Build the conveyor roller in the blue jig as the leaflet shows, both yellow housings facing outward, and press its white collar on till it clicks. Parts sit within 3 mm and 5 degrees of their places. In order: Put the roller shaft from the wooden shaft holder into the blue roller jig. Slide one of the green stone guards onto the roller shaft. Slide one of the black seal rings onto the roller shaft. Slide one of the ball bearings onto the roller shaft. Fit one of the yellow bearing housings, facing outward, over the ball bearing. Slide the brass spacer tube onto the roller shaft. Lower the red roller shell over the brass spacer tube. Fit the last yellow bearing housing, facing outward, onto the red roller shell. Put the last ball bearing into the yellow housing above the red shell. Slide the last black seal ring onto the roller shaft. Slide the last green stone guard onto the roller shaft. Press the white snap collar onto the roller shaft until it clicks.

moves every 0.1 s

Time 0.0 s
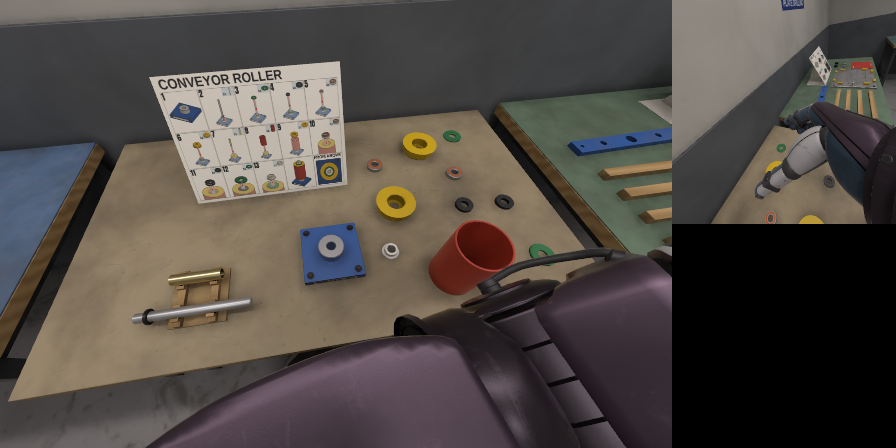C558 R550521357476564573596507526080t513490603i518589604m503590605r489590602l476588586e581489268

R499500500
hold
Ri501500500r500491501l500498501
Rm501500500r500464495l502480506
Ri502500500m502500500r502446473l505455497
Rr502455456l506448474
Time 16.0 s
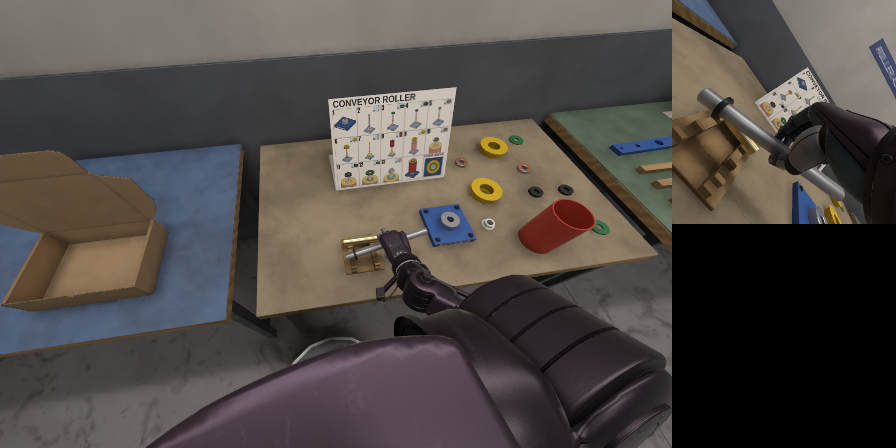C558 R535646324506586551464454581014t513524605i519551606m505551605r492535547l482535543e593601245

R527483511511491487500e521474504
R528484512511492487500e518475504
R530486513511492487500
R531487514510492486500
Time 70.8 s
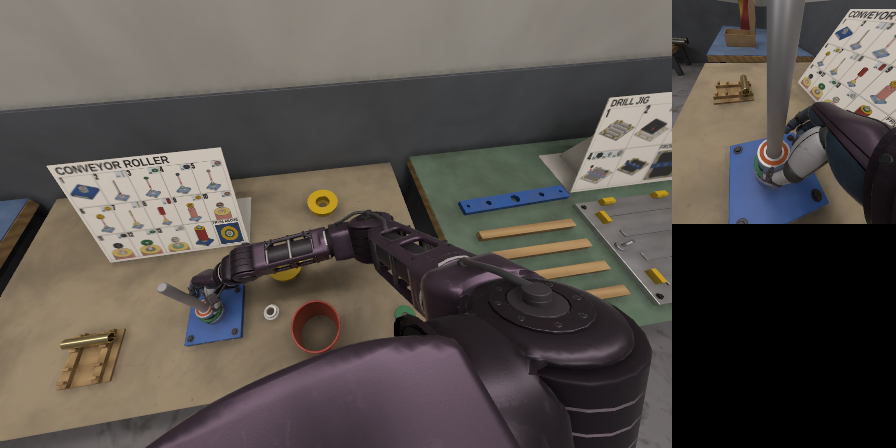C558 R420649285472583451413499549037t512505604i512573605m505537562r491535553l482533548e518602304

R510479517m500500501l500500501
R509482516r500500502l500500502
R506487512
R503492506
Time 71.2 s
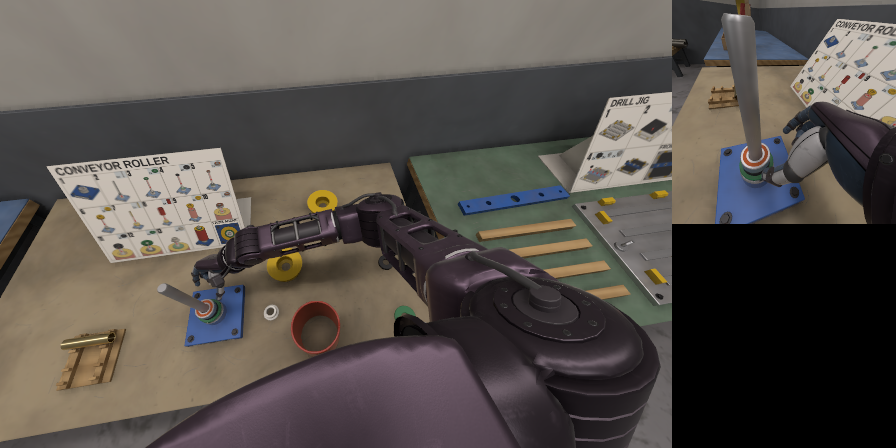C558 R423642291472583451413499549037t512505604i512573605m505536562r491535555l482533550e522597310

Rr500499501
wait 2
Rm500500501
Rt500496501i502505501m500501510
Rt500491500i504510500m499511528
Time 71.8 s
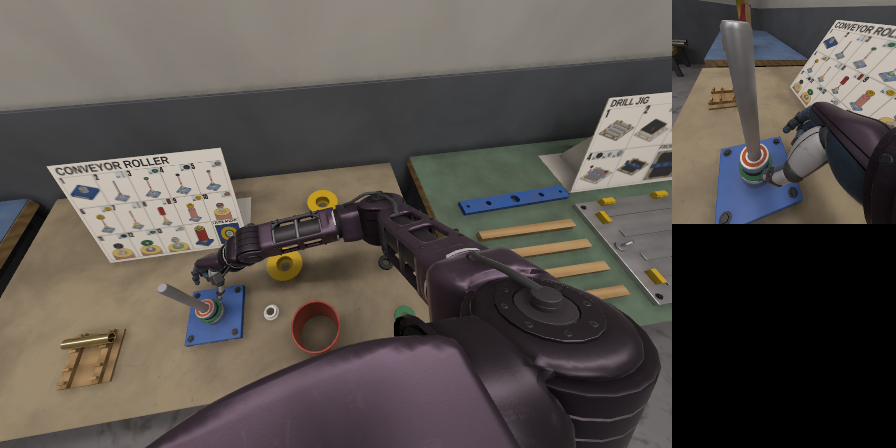C558 R423642291472583451413499549040t512503605i513576606m505536568r491534555l482533550e522596310

Rt500487499i505514499m499537540
Rt500488498i506511498m500549532
Rm501538517
Rm501523502
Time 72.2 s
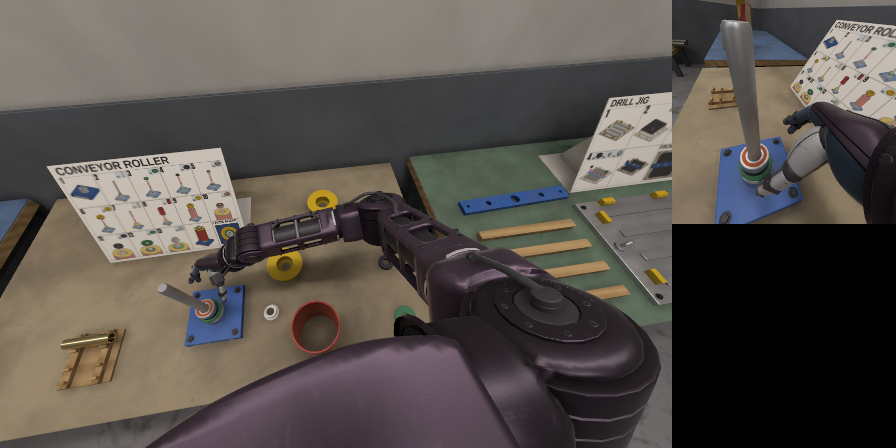C558 R423642291472583451413499549080t512490603i519587605m505582606r491534555l482533550e522596310

Rm501510500
hold
Rm500503500
R503501503500502499500t500514501i500492500m500490499
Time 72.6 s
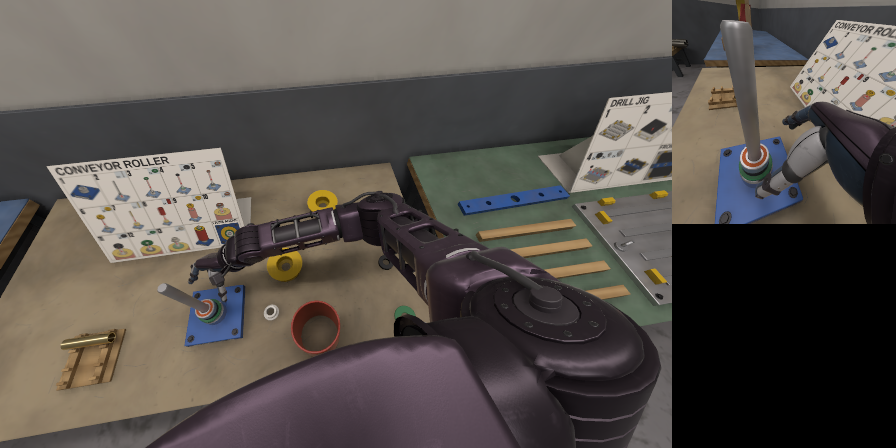C558 R423642291472583451413500549080t512490603i520586605m505589606r491534555l482533550e522596310

R510502512501506499500t500517501i500489500m500488499
R518503522501510499500m500489500
R526504531501514498500i500491499m500488500
R531505538500517498500t500505500i500495500m500495500
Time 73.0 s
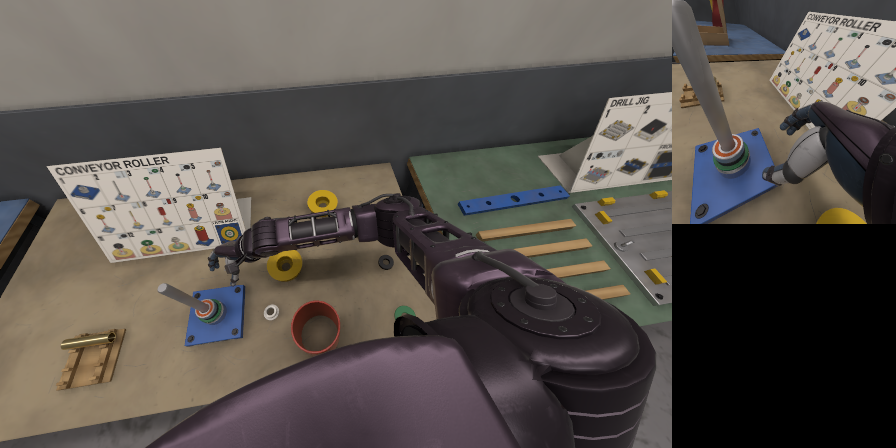C558 R432643302466584457422501563054t512506604i520573605m505574605r491534555l482533550e530598310

R533506541501519498500i500495500m500495500
R533506541501519497500t500505500i500499500m500499500e530502498
R533505541501519497500t501514499i500494500m500494499r500500499l500500499e527500498
R533505542501519498500t500503500i500498500m500498500r501500500l501500500e525500497
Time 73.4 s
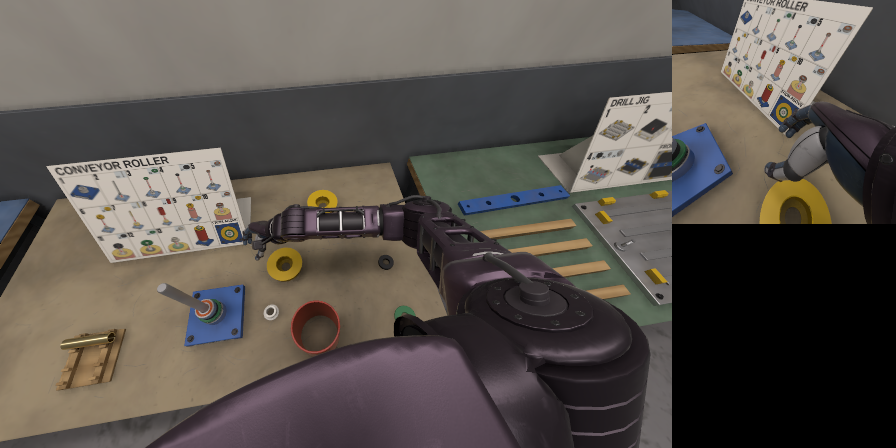C558 R446646320459586468443503582041t513515604i520568605m505569605r491534555l482533550e543599309

R532506541501519498500t500498500m500498500r501500500e522501496
R533507541501520497500r500500501e519501496
R532506541501519497500
R533506541501519497500
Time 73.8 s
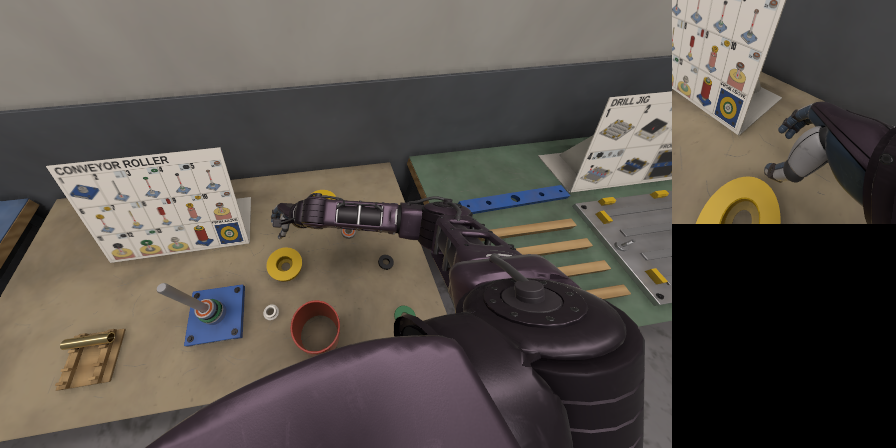C558 R460648339455587481468504595045t512511604i520568605m505569605r492534556l483533550e551599307

R532505541502519497500
R532505541502519497500
R532505542501520497500
R532505542501520497500e502497501
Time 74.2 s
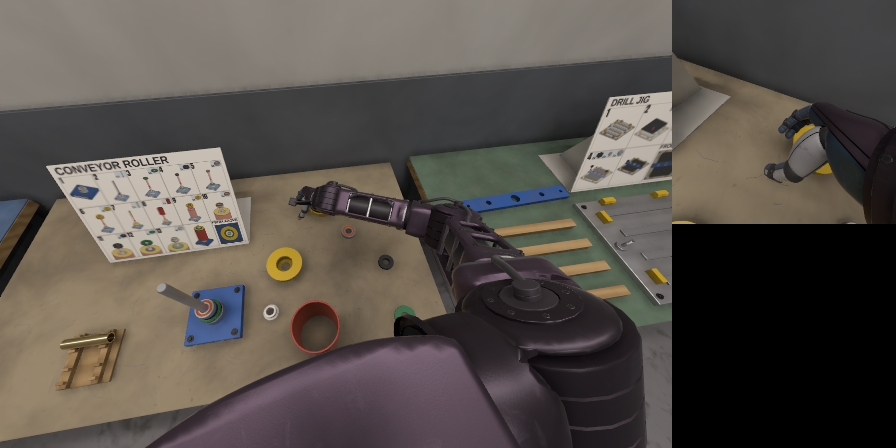C558 R474651357455589495496503600046t512510604i520568605m505569605r492534556l483533550e555599306

R532506541502519497500e500496503
R532505541502519498500
R530505539501518498500
R527504535501517497500
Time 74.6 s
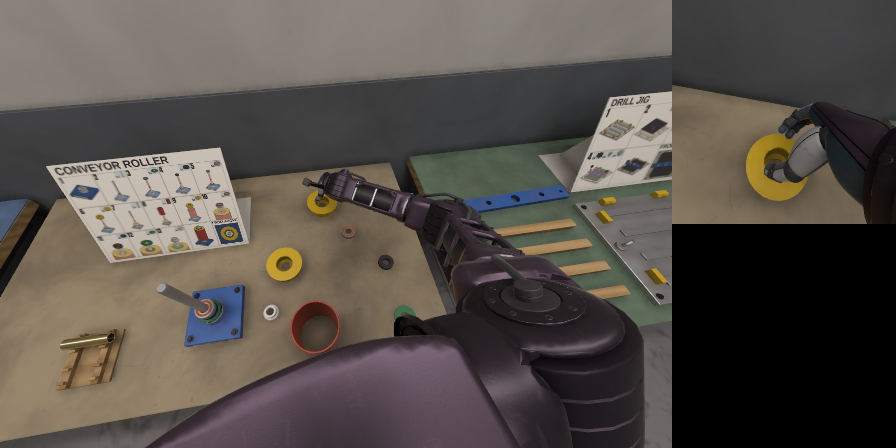C558 R487653375458591508522502597046t512510604i520568605m505569605r492534556l483533550e554598308

R521503527501513498500
R514502518501509498500
R506500508
hold
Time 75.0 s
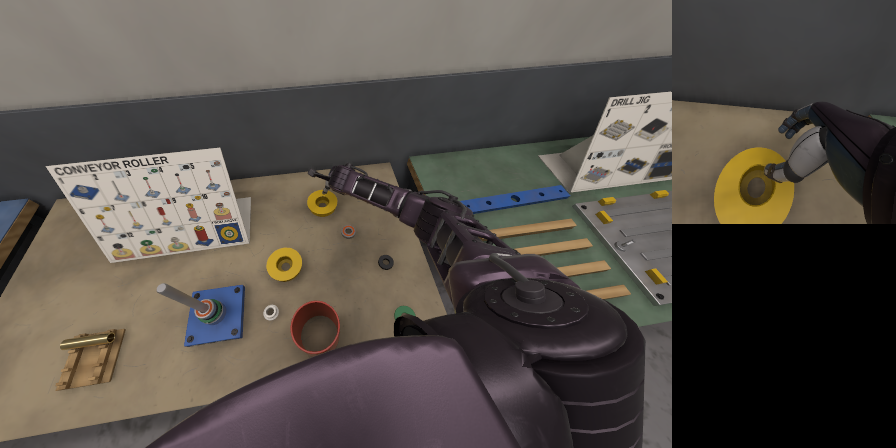C558 R493654382461591513533500594046t512510604i520568605m505569605r492534556l483533550e551597309

hold
hold
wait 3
R497508500
R496517500
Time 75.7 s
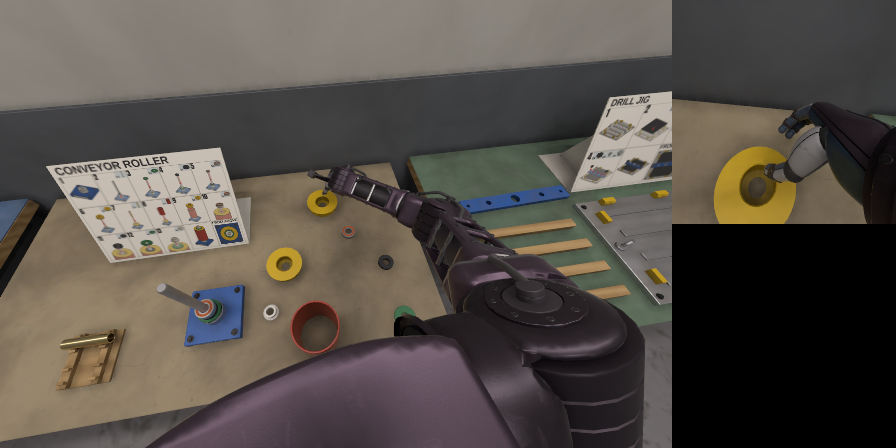C558 R492657382462591513533500594046t512510604i520568605m505569605r492534556l483533550e550598309

R495520500
R496519500
R498517499501501500500
R499514499
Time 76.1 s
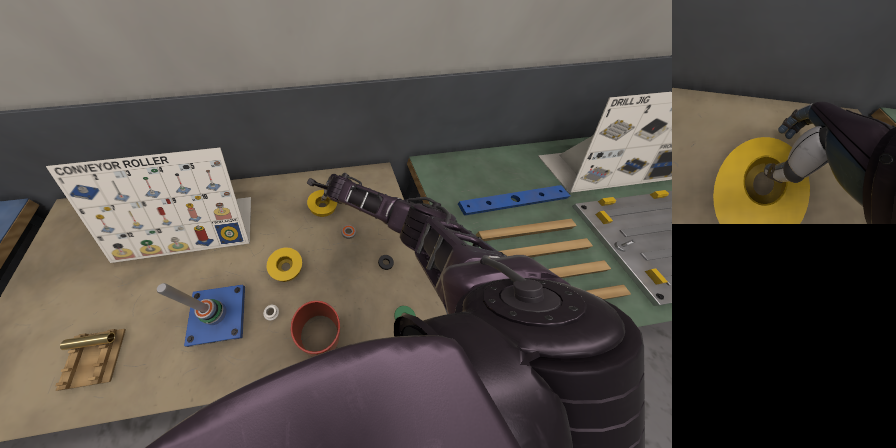C558 R491664382461591514533500594046t512510604i520568605m505569605r492534556l483533550e544601307

R499512499
R499511499500500500500
R500507498
hold
